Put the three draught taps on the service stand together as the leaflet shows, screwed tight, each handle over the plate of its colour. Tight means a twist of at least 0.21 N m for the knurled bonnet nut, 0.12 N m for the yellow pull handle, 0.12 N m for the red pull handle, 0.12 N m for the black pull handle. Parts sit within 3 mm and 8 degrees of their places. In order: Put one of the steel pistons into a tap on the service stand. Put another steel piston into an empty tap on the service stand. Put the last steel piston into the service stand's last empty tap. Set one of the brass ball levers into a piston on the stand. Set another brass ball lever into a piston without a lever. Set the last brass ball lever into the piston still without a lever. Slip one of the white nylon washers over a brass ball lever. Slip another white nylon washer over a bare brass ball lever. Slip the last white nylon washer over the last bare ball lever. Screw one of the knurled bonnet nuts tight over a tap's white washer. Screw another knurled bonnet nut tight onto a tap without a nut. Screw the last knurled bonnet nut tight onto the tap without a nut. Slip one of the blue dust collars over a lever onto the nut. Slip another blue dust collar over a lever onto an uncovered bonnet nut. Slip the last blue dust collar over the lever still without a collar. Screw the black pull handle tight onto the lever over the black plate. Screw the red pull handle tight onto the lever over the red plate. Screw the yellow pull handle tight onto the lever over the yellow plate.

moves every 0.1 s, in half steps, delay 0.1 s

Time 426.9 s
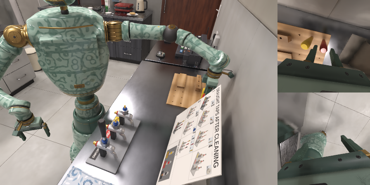C537 R367689388500600500403500476110e305629426 L599644428499600501469501405042e548573476

L500520500
L498510499
hold
hold
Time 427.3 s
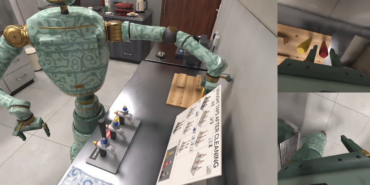C537 R367689388500600500403500476110e305629426 L599648428500600501469501405042e547574475

L501498503500500500476
hold
L500500500
hold
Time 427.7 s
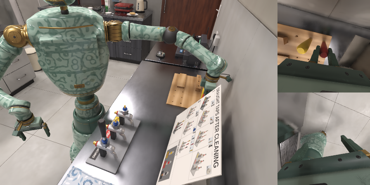C537 R367689388500600500403500476110e305628426 L599648428500600501469501405026e547575475

L500498500
L500486500
L500472500
L499468502
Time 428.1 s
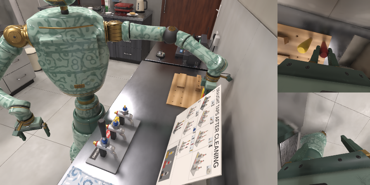C537 R367689388500600500403500476110e305629426 L599646428499600501469501405026e548574476

L499472502
L499484502
hold
hold
